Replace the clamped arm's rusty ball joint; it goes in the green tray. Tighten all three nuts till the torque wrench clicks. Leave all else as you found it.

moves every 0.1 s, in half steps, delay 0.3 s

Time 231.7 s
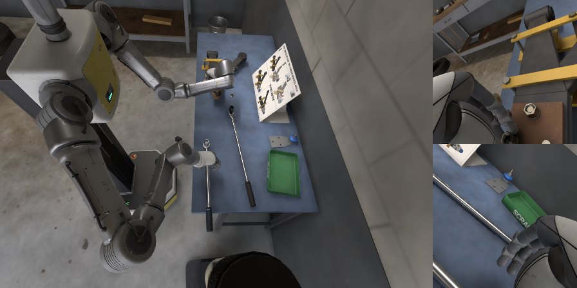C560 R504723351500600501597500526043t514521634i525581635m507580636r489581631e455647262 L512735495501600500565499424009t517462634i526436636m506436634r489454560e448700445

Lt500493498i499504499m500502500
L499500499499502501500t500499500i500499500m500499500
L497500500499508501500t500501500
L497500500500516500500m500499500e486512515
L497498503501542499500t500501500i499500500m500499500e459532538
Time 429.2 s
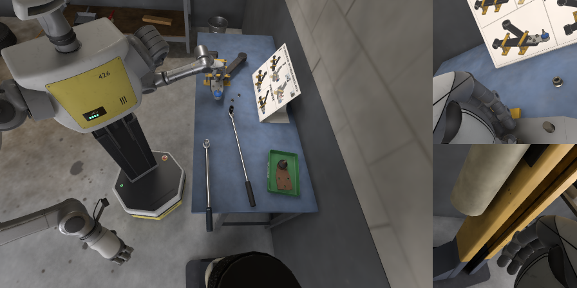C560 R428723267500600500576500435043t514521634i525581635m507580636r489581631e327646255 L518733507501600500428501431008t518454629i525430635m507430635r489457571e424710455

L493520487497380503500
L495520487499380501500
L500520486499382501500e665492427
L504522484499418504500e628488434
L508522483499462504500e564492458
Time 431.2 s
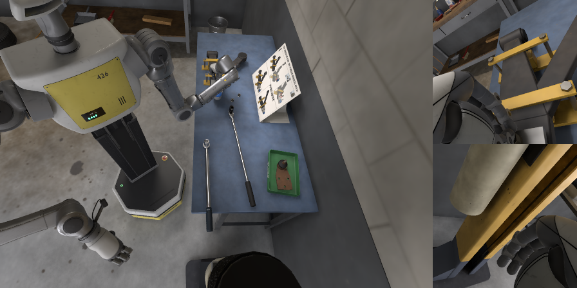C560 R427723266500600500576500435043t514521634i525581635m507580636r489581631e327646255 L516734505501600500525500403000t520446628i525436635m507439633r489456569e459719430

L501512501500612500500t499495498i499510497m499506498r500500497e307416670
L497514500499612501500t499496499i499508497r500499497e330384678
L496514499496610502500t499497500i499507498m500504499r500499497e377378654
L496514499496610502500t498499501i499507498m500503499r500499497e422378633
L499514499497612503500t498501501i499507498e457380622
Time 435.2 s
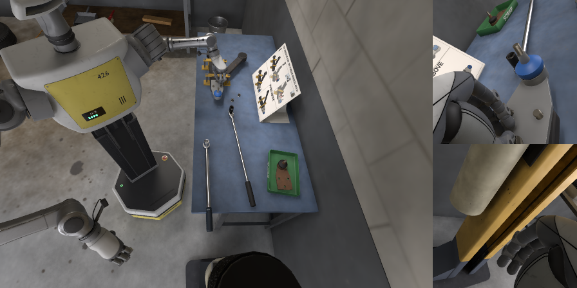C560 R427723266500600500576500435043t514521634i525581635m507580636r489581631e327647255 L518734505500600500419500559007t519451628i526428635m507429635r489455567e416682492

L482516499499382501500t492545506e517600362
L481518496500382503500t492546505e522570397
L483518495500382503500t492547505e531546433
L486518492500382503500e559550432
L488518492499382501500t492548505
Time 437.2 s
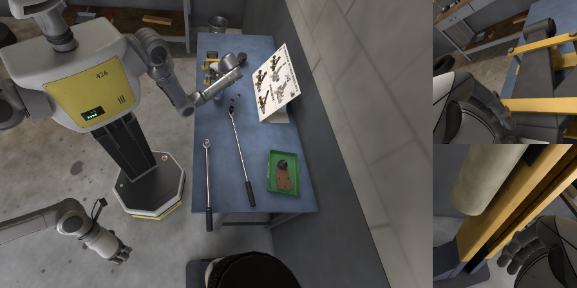C560 R427723266500600500576500435043t514521634i525581635m507580636r489581631e327646255 L516733506501600500564500423005t518454630i525432636m507432635r489456571e473716431

L500516500499556501500t497507503i499505498m500504498r500500499
L500518500499586501500t498499500i498509496m499508496r500500497
L500516500499604501500t499496499i498511496m499509496e372510519
L500514500499608501500t499496499r500500497e364500534
L501512501500608500500t499497499r500500497e345480574
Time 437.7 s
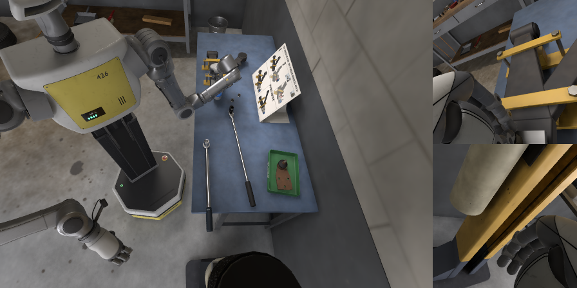C560 R427723266500600500576500435043t514521634i525581635m507580636r489581631e327646255 L516734505501600500540500408000t519448628i525436635m507438634r489456571e461718432

L501512501500608500500t498498500r500500497e321446628
L500514500499608501500t498499500i499509497r500500497e325412654
L496514499496608502500t498500501i499508498m501504499r500499497e360400637
L496514499496606502500t498502502i499507498m501503499r500499497e397398618
L499514499497606500500t498504503i499507498r500499497e426392617
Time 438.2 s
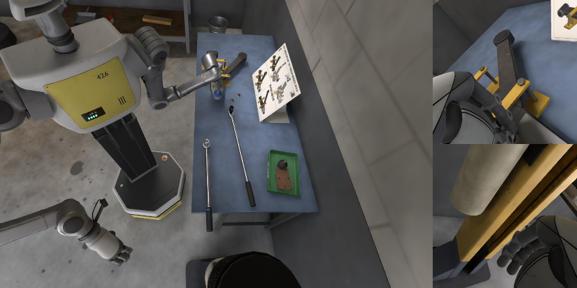C560 R427723266500600500576500435043t514521634i525581635m507580636r489581631e327646255 L517734506500600502449502414000t520447628i525437635m506441633r489456566e423709457

L497514497499606501500t498505503m500503499e455388615
L496514499499608501500t498506503i499506498m500502499r500499498e485380618
L496516499499606501500t497509504i499505499e516406597
L494516500499606501500t497510504m500502500r500499499e546462557
L496514499499608501500i499505499m500501500r500499500e568502533
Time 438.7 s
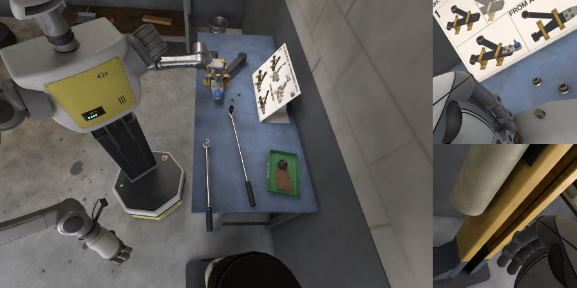C560 R427723266500600500576500435043t514521634i525581635m507580636r489581631e327646255 L517734506500600501400500491000t520446628i526437635m506440634r489455561e407681488

L496514499499602501500t497511505r500500501e576496536
L493514499499566501500t497511505i499504499r500500502
L492514500500528503500i499503499r500501502
L492514500500506503500t497511505r500501502
Lt497512505i499502499m501500500r500501502
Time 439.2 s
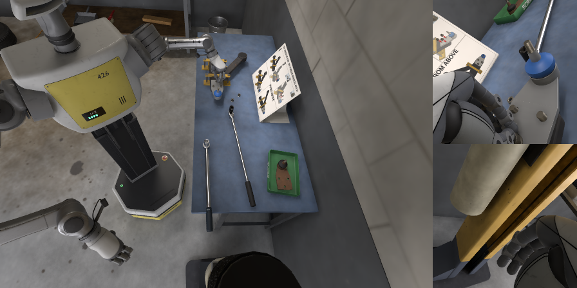C560 R427723266500600500576500435043t514521634i525581635m507580636r489581631e327646255 L517734506501600500431501573000t519447629i526437636m506440634r489454561e421674500

L492514503500504503500t497513505r500501502
L492516503500522503500m500499500r500501503
L492516503500546503500i500501499r500501503
L492516503500568503500t497514505r500500503
L492516503500576503500t497513504
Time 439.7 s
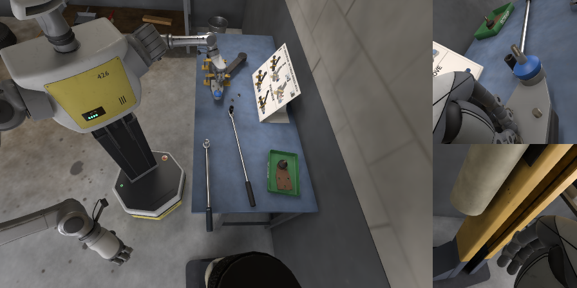C560 R427723266500600500576500435043t514521634i525581635m507580636r489581631e327646255 L518734506501600500437501578000t519447629i526437636m507439635r489455564e423673501

L493516504500552503500t497511504i499503500m500502500
L493516504501522501500t498509503i499504499m500502499r500500498
L492514506t498506503i499505499m500504499r500500497
Lt498506503m500503499
Lt498505502i499503499m500502499
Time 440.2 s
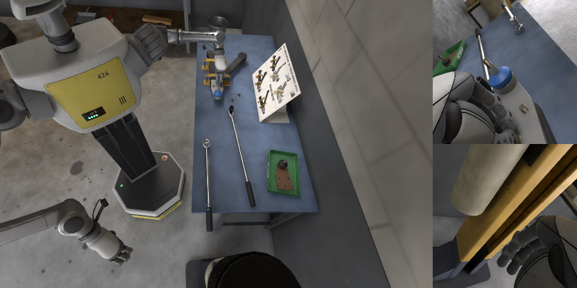C560 R427723266500600500576500435043t514521634i525581635m507580636r489581631e327646255 L518734505501600499481501598000t519448629i526437635m507439635r489456567e435668507

Lt499502501i500501500m500500499r500500501
L492514506500496503500t500501500i500499500m500499500
L492514506500488503500m500499500
L492514506501474501500t500502501i500499500m500499500r500500501
L492512503501442501500t499504502m500499500e445544462
L490512502501410501500t499507502i499498499m500497499e419570435
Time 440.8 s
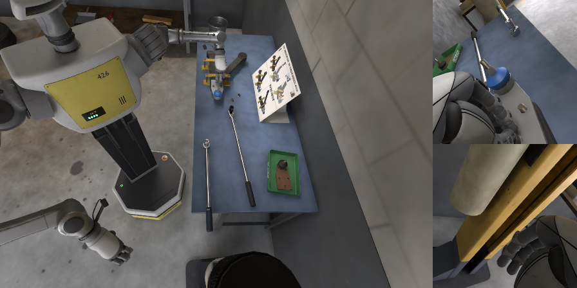C560 R427723266500600500576500435043t514521634i525581635m507580636r489581631e327646255 L518734505501600499480501598000t520447628i526437636m507439634r489456566e435668507

L492512500500390500500t497517505i499494499m500493500r500500502e408574419
L490512499500386500500t495525507i499493499m500491500r500501503e414568413
L490512499500386500500t494531509m500494501r500501504
L490512499500386500500t493536509i500499501m500498501
L490512499500386500500t493540509r500500502
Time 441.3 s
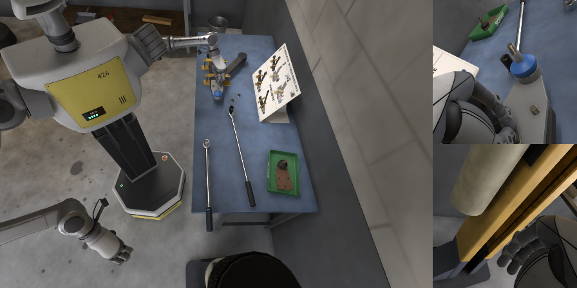C560 R427723266500600500576500435043t514521634i525581635m507580636r489581631e327646255 L517734506500600500424500565000t520447626i525432635m507433634r489456567e418681493

L489514498499386501500t492543507m500501500
L486516498500386503500t492544507i500501500e527590375
L486518495500386503500t492546506e531562411
L487516493500386503500t492547505e546552428
L487516493499386501500t492548505e577558421
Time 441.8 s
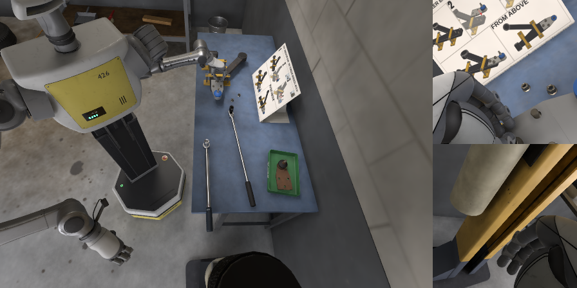C560 R427723266500600500576500435043t514521634i525581635m507580636r489581631e327646255 L518734506501600500404501472007t519453629i525429636m507429635r489457571e415702466

L488518492499386501500e605560412
L491516489499386501500e621550419
L493518487500386503500t492547505e636540419
L495518487497386503500
L497518486497386503500t492547505e654510430
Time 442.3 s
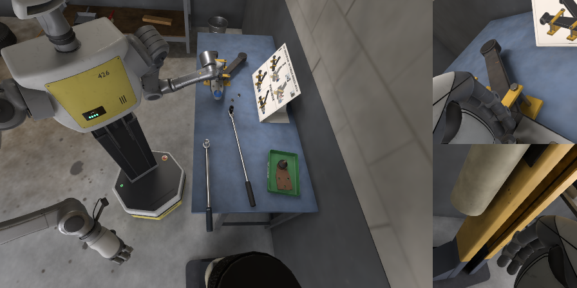C560 R427722267500600500576500435043t514521634i525581635m507580636r489581631e327646255 L517734507501600500470501405010t518455629i525429636m507429635r489457571e436714449

L502518486500392503500t492547505e660496420
L505518483500430503500e614492434
L508520483500472503500t492545503
hold
hold
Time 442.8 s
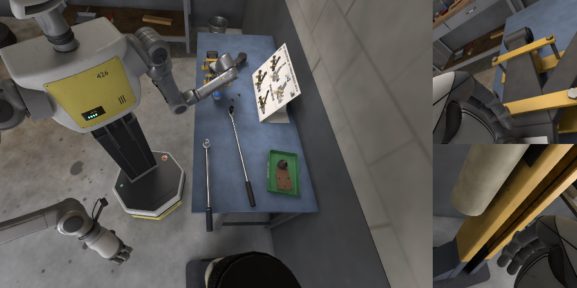C560 R427722267500600500576500435043t514521634i525581635m507580636r489581631e327646255 L515733507501600500561500421013t517458630i525429636m507429635r489457571e472716433

Lt494531505i500503499m500501500e505500483
L510520487499502501500t497514505i500506499m500505500
Lt498508505i500506500
L508518488499504501500t498506505m500505500
L504518496499512501500t497513505i500503500m500505500
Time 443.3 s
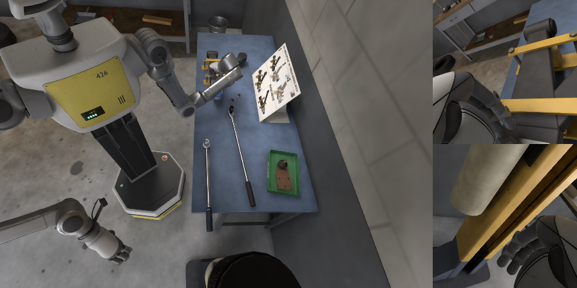C560 R427722266500600500576500435043t514521634i525581635m507580636r489581631e327646255 L515733507501600501565500424010t518456630i525431635m507430635r489457571e473716431

L503516500499524501500t497515506i500501500m500501500
L501516501499556501500t497508503i499507498m500504498r500500499
L500516500499586501500t498499500i498511496m500507496r500500497
L500516500499604501500t499495498i498512495m499509495
L500516500499608501500t498498499i498510496m499506497r500500497
